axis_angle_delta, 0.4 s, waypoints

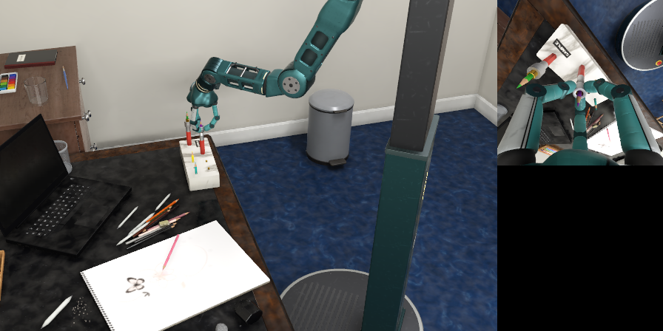R 559 -46 151, 7 5 -100, -81 59 -2, 15, tips 0 -16 150, 13 8 150, -14 8 149. Base. Camera -239 1485 1145, 32 -77 -56, -93 -37 -1

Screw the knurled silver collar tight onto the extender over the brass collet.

position: 0.0 0.0 0.4; gripper: 0.0; thumb: 0.0 1.7 -1.0; index: -2.3 -1.3 -1.6; middle: 2.0 -1.1 -1.2
base: 0.0 0.0 0.0
